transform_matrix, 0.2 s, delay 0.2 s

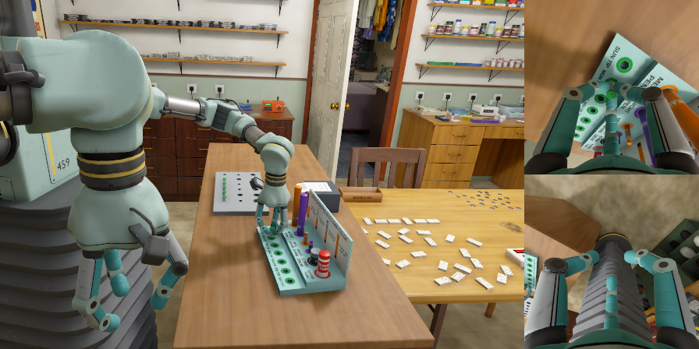R 391 -322 303, 1 0 -100, -95 -32 -1, 43, tips 0 -29 147, 26 15 147, -25 15 146. L 478 301 47, -1 -1 -100, 13 99 -1, 9, tips 0 12 146, 11 -6 146, -11 -7 146. Base. Camera 579 -617 592, -14 92 -37, 98 17 4
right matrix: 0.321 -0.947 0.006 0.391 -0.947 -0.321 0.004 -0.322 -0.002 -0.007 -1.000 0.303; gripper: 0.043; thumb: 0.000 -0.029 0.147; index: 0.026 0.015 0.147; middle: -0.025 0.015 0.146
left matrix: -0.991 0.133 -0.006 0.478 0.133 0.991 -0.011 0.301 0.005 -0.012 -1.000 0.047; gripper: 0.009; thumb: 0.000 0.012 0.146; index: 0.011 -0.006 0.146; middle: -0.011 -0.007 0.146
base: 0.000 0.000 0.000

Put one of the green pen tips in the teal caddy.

left matrix: -0.991 0.133 -0.005 0.478 0.133 0.991 -0.011 0.300 0.004 -0.011 -1.000 0.036; gripper: 0.000; thumb: 0.000 0.007 0.143; index: 0.004 -0.002 0.142; middle: -0.005 -0.003 0.142
